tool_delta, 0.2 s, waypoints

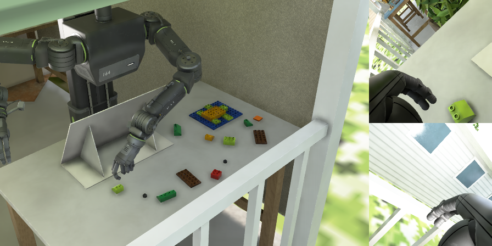R -537 805 1055, 11 94 -32, 31 -34 -89, 69, tips 13 -2 104, 20 80 106, 5 80 105, -8 34 55, -18 33 50. L -215 996 1212, 1 100 1, 72 -1 70, 46, tips 13 -10 104, 20 -69 106, 5 -69 105, -9 -34 55, -18 -33 50. Base. Camera 1077, 0 55 84, 100 0 0

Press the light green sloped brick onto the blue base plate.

R500500500500500500501t500500500i499500500r500500500l500500500 L510477532501500499501i500500500m500500500r500500500l500500499 B500500500
